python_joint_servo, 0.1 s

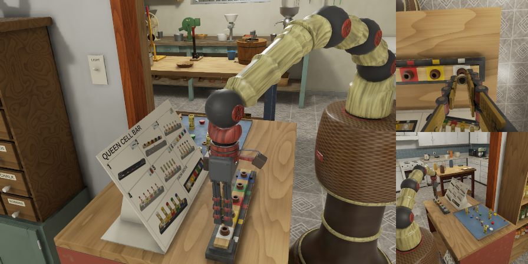R joints -38 57 10 46 0 67 59, 671 501 98, 0 0 -100, 36 93 0, 19. Torso joints 261. Base. Camera 750 1093 595, -3 -91 -42, -100 5 -4
arm.servo_j([-0.663, 0.994, 0.167, 0.811, 0.000, 1.164, 1.028])
arm.gripper.move(0.019)
torso.move(0.261)
base.move(0.000, 0.000, 0.000)

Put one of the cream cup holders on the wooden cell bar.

arm.servo_j([-0.663, 0.996, 0.168, 0.811, -0.001, 1.162, 1.028])
arm.gripper.move(0.010)
